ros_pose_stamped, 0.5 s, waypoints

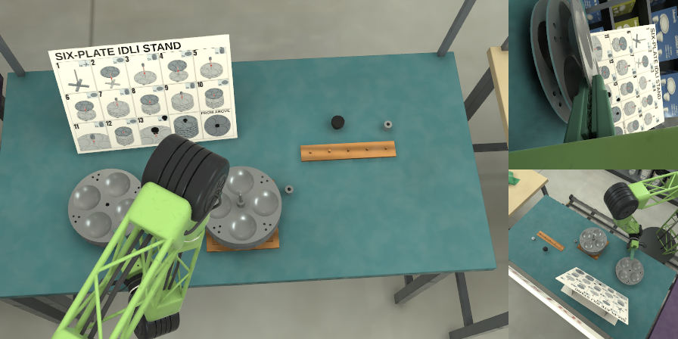R 578 379 55, 30 95 -7, 2 7 100, 2. Base. Camera 538 -129 1497, 25 25 -93, 73 -69 1
pose: {position: {x: 0.5781, y: 0.3789, z: 0.0550}, orientation: {x: 0.110, y: 0.723, z: 0.675, w: 0.102}}
gripper: {position: 0.0016}
base: {forward: 0.0000, left: 0.0000, turn_left: 0.000}

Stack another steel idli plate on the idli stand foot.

pose: {position: {x: 0.5952, y: 0.3660, z: 0.1136}, orientation: {x: 0.115, y: 0.701, z: 0.695, w: 0.115}}
gripper: {position: 0.0000}
base: {forward: 0.0001, left: -0.0001, turn_left: -0.001}
